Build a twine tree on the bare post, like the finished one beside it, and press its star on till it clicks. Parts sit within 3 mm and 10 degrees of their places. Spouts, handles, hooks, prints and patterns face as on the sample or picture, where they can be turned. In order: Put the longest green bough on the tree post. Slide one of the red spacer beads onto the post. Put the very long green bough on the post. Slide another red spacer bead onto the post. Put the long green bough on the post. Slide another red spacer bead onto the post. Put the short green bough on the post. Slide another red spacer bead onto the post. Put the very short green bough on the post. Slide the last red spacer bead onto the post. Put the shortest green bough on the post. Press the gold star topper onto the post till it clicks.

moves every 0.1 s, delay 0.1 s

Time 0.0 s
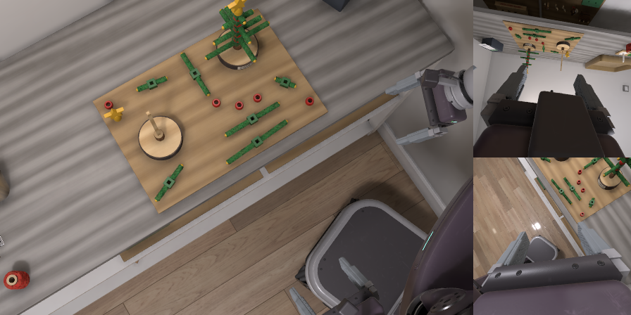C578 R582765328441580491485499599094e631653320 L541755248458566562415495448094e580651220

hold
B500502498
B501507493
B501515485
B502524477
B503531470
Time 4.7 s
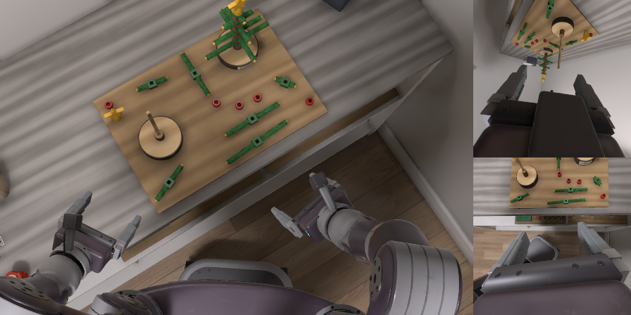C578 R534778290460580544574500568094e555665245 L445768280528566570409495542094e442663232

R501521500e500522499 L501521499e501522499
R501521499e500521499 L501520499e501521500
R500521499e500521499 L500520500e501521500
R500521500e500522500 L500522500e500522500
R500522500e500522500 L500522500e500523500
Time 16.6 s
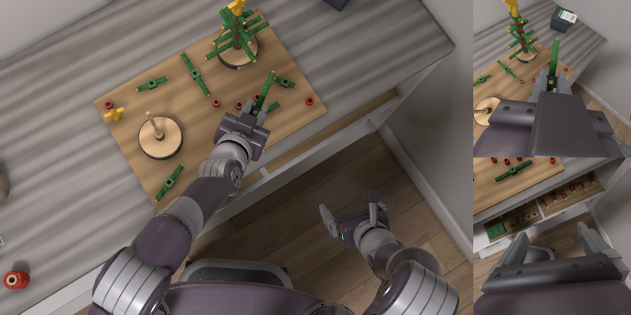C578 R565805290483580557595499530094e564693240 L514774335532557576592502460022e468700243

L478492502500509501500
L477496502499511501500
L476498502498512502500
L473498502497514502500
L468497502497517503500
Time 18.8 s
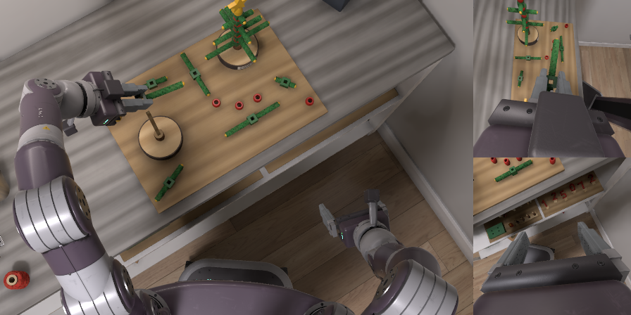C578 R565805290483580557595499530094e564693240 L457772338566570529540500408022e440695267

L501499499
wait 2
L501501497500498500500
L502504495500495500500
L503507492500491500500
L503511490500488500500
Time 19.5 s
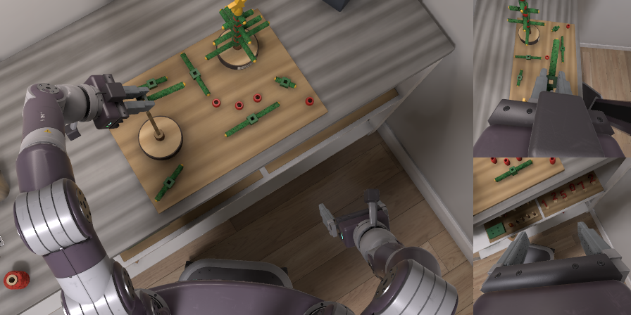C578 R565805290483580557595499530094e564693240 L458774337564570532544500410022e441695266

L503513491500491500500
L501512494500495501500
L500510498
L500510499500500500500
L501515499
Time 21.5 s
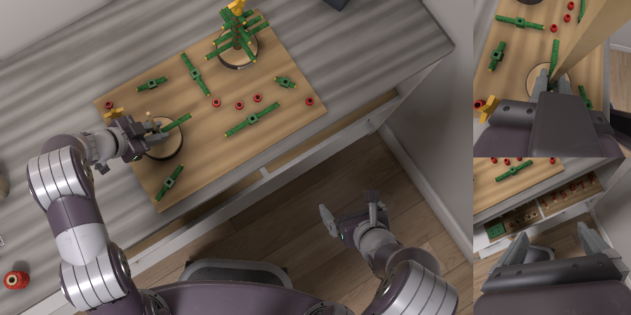C578 R565805290483580557595499530094e564693240 L459822334560570539554500416022e434720284

hold
hold
hold
hold
L496495497
L492490493
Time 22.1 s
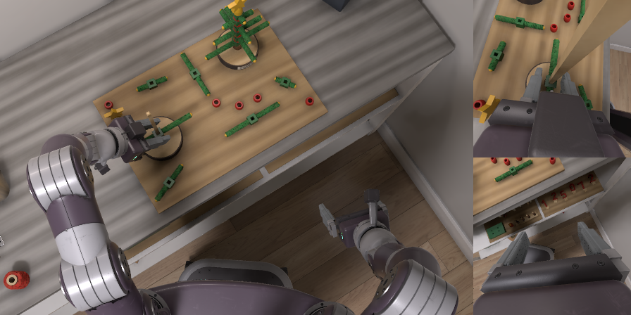C578 R565805290483580557595499530094e564693240 L459822334560570539554500416039e434720284

L486481485
L483475478
L490473474
L503476472
L521482474
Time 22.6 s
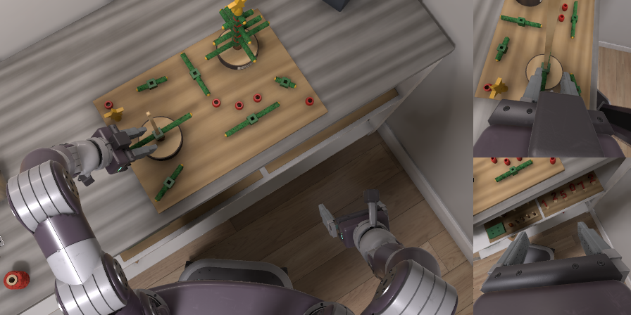C578 R565805290483580557595499530094e564693240 L453812325560570539554501416039e431711276

L537489477
L548497484
L552502490
L553505497
L553508501500499499500
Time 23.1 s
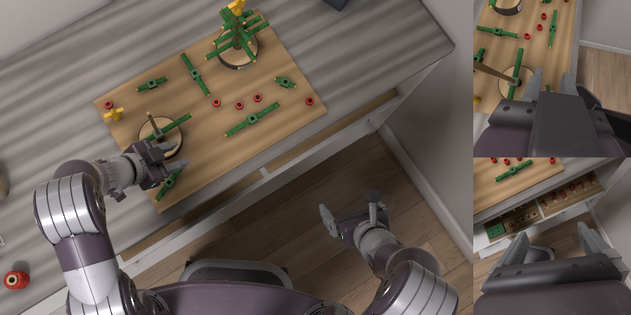C578 R565805290483580557595499530094e564693240 L475809317560570539554501416039e444704271

L552509505500497499500
L551510509501495499503
L550510513501493499500
L549511515501492498500
L548511518501492498500
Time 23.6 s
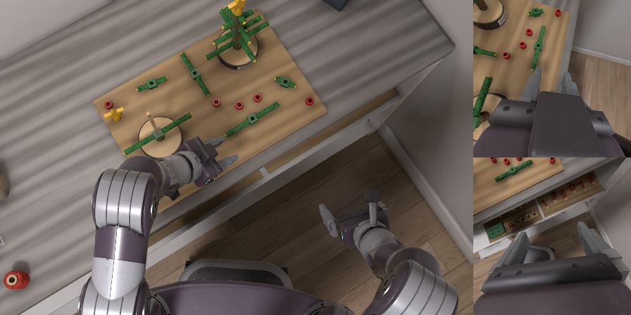C578 R565805290483580557595499530094e564693240 L502814322557569544561500421042e463708274

L547511521501493499500
L546512524501495499500
L545512526501496499500
L543511529
L542510532
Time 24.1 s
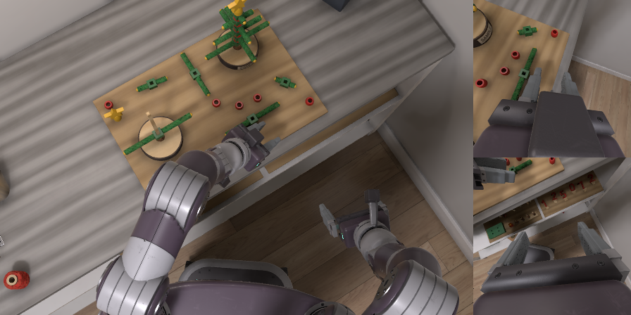C578 R565805290483580557595499530094e564693240 L526821335554568550569500427042e481719278

L539511534
L537510536
L532509535
L527508532
L519506524
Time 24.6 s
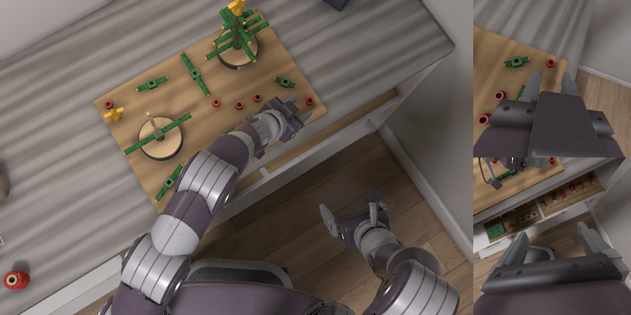C578 R565805290483580557595499530094e564693240 L545827353554568550569499427042e492732286

L512503515
L505501507
L501499502
L499499500501500500500
hold
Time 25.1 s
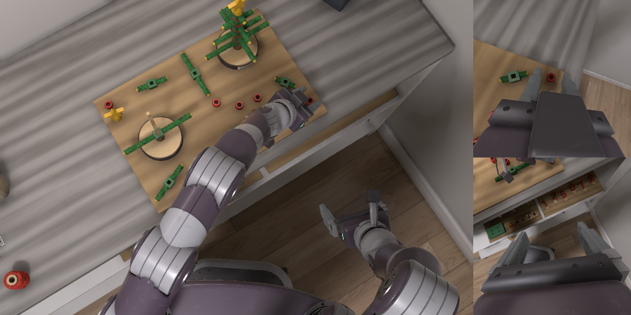C578 R565805290483580557595499530094e564693240 L550829359554567551569500427042e495739289

hold
hold
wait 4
L500501500
L502504501
L504509502
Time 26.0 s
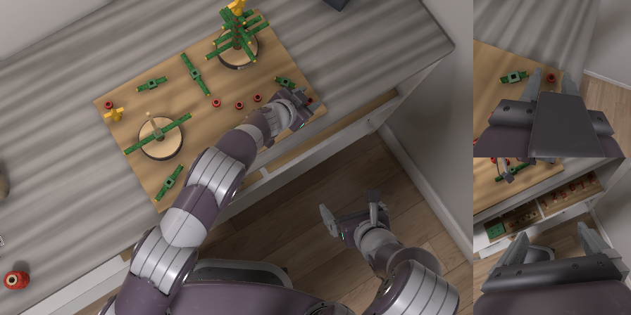C578 R565805290483580557595499530094e564693240 L550829360554567551569500427042e495739289

L505512503
L503510502
L501506501
hold
hold
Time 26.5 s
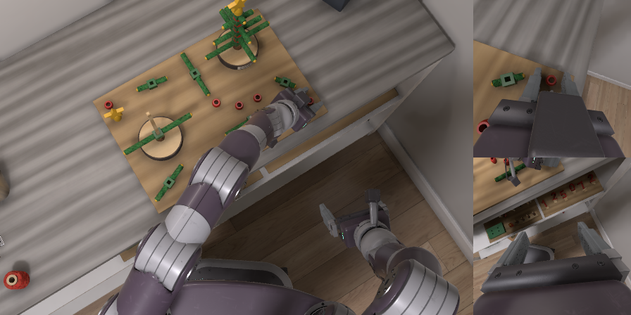C578 R565805290483580557595499530094e564693240 L552834361554567551569500427042e496745291

L499499499500500499488
hold
L499499499
hold
L499499499500500500471
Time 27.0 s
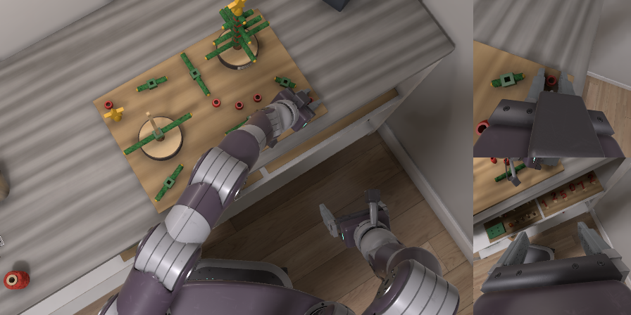C578 R565805290483580557595499530094e564693240 L552834361554567551569499427030e496746291

hold
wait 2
L499498499
L496494498
L490488496
L480480492
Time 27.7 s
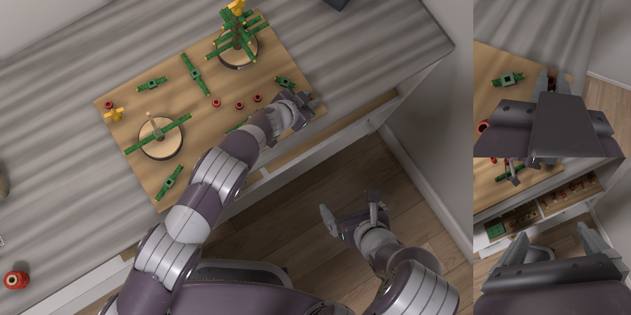C578 R565805290483580557595499530094e564693240 L552834361554567551569499427020e496745291

L472474488
L465469486500499500500
L461467485
L459467485
L458468485
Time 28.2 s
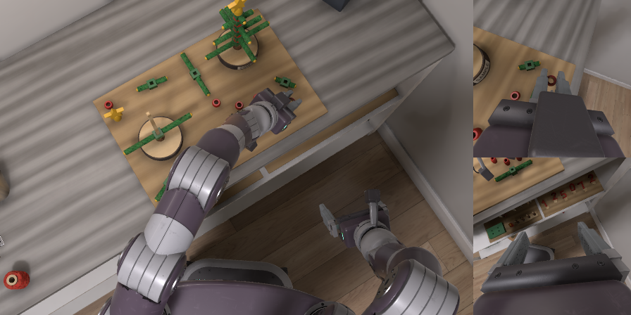C578 R565805290483580557595499530094e564693240 L537820355554566552569500428020e487727287

L458468486500499500500
L458467486
L458468487499499500500
L457468487
L457468488
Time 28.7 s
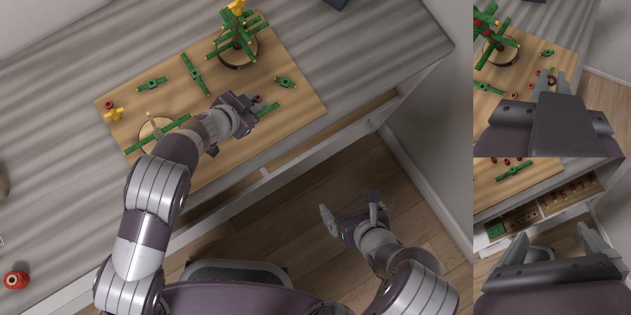C578 R565805290483580557595499530094e564693240 L515803348553566553570500429020e473709279

L456469489500499501500
L456470489
L455470490500499500500
L455471491
L454473491499499500500
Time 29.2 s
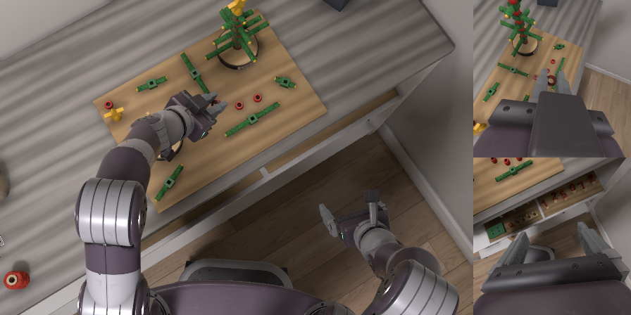C578 R565805290483580557595499530094e564693240 L492787342552566554571500430020e459696267

L452475492
L451477492
L454483491500499500500
L459488491
L470492492
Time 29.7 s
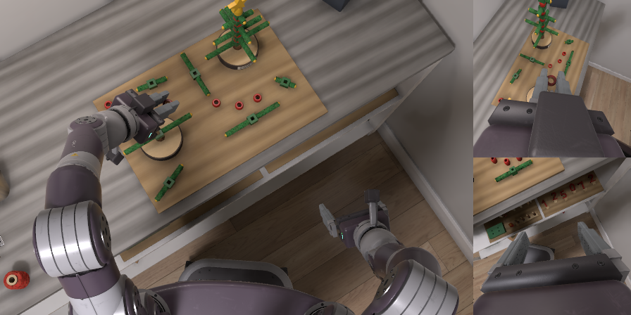C578 R565805290483580557595499530094e564693240 L467776337552566554572500431020e449689258

L481496494
L491498497
hold
hold
hold
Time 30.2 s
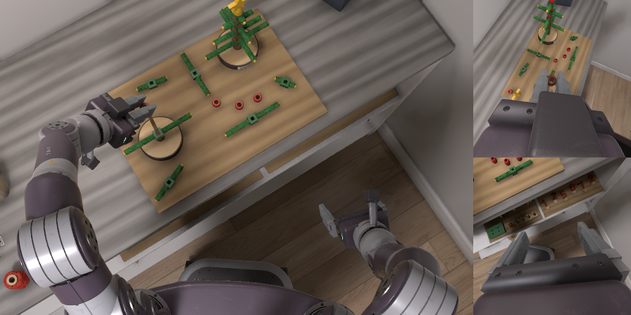C578 R565805290483580557595499530094e564693240 L458774335551567554573500431020e446688256

hold
hold
hold
L501499499
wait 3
L500506499
L500512498
L500513498
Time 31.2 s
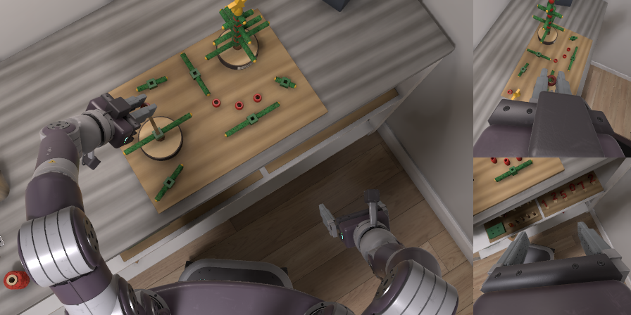C578 R565805290483580557595499530094e564693240 L458774335551567554573500431020e446689256

L499512498
L500511499
L500513499
L500520499
L500530499
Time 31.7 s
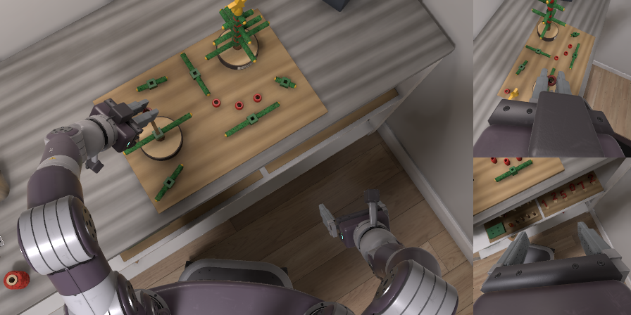C578 R565805290483580557595499530094e564693240 L458782334551567554573500431020e444691260

L500538499
L500541498
L500542498
L500542498
L500540499
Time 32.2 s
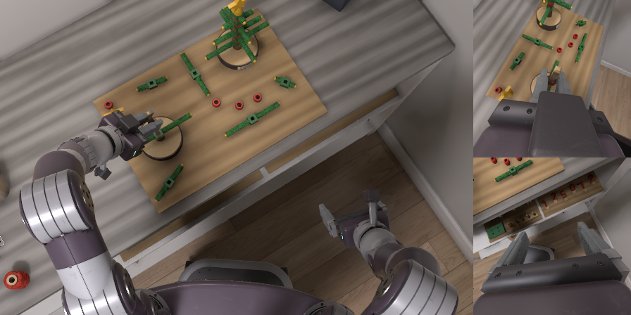C578 R565805290483580557595499530094e564693240 L458801334552567554573500431020e439702272

L500536499
L500526498
L500516498
hold
hold
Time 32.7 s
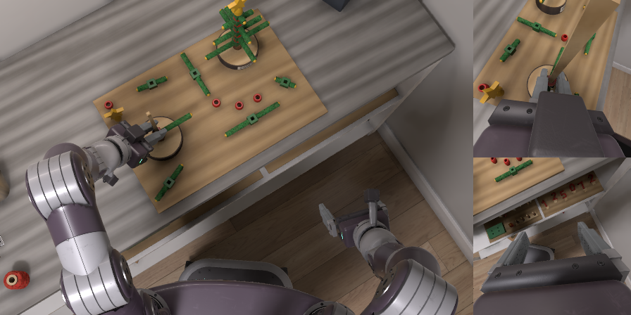C578 R565805290483580557595499530094e564693240 L458818335551567554573500431020e436715281

hold
hold
L501500499499501500518
hold
L500500499500500500500
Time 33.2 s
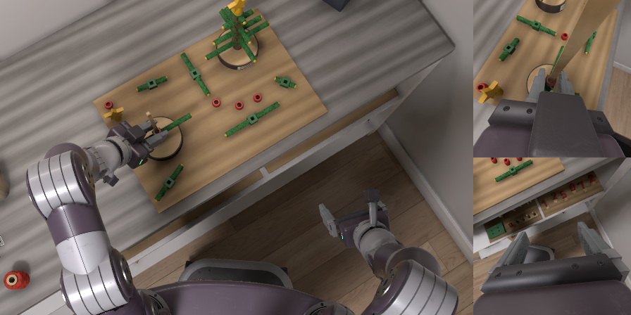C578 R565805290483580557595499530094e564693240 L458819334552567554572500431038e436715281

hold
L498496497
L496493494
L493487487
L491480478
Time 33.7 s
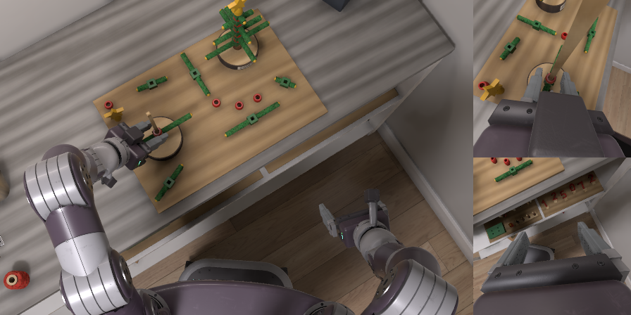C578 R565805290483580557595499530094e564693240 L457817333551567554573500431038e436714280

L496479473
L508484472
L523492477
L538501483
L547508492
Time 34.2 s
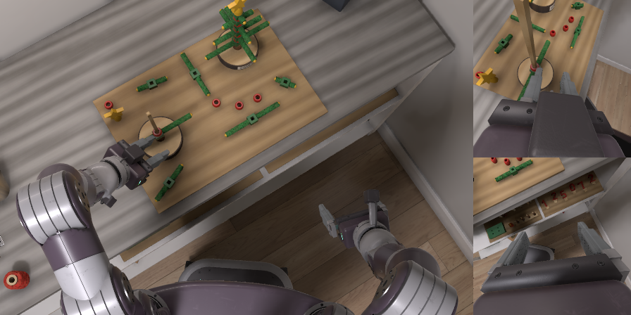C578 R565805290483580557595499530094e564693240 L461810321551567554573500431038e437705271

L550512500
L549515507500500500497
L548517513
L546517518500503500500
L544516523500508500500
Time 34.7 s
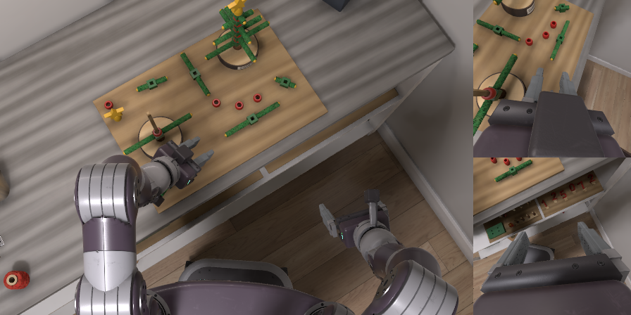C578 R565805290483580557595499530094e564693240 L487818324551567554573500431035e455711277

L542515528499512500500
L539515531499515501500
L535514532500514501500
L529512531500510500500
L522509526500505500500
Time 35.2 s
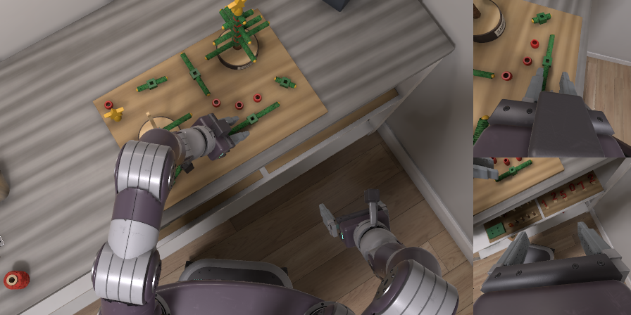C578 R565805290483580557595499530094e564693240 L508826340561568540556500417035e467722288

L514506518
L507503509
L503500504
hold
hold
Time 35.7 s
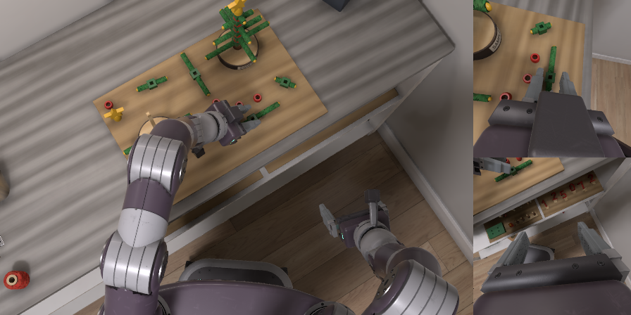C578 R565805290483580557595499530094e564693240 L514828347562569539553500415035e471728293

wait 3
L499499499
hold
hold
L499500499
hold
hold
L501501500
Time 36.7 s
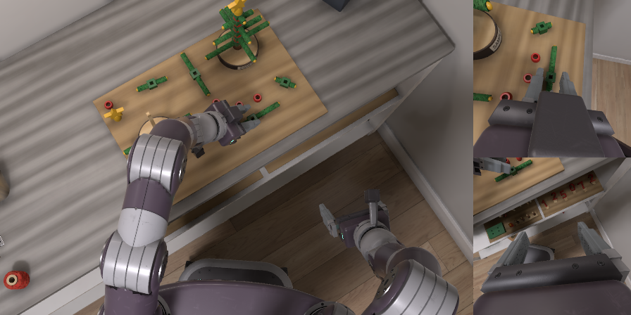C578 R565805290483580557595499530094e564693240 L513829347562568539554500416035e471728293

L504505502
L505510503
L505512503501499500500
L504511502
L502507501
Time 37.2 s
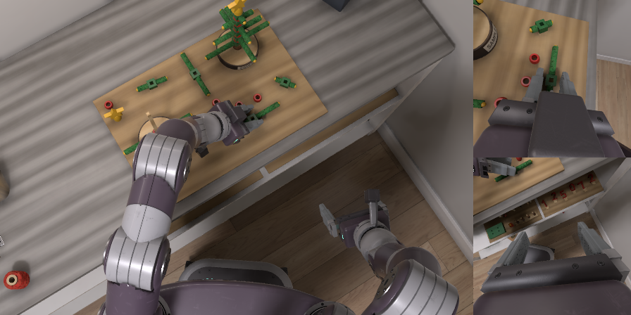C578 R565805290483580557595499530094e564693240 L516833348561568539554500416035e472732294

hold
hold
hold
L500499499500500500495
hold
hold
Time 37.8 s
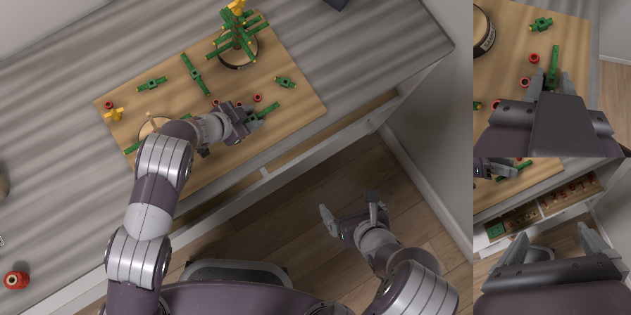C578 R565805290483580557595499530094e564693240 L516835349561568540554500416035e473734295

L499499499
L499499499500500500470
hold
hold
hold
L499496499
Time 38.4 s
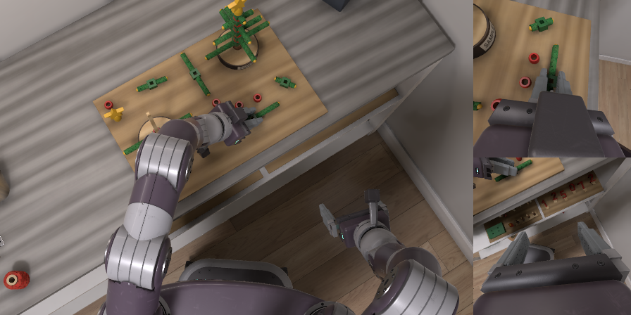C578 R565805290483580557595499530094e564693240 L516835349561568540554500416022e473734295

L497490497
L492481495500497500500
L486471492500494500500
L483465491500490500500
L481464490500485500500
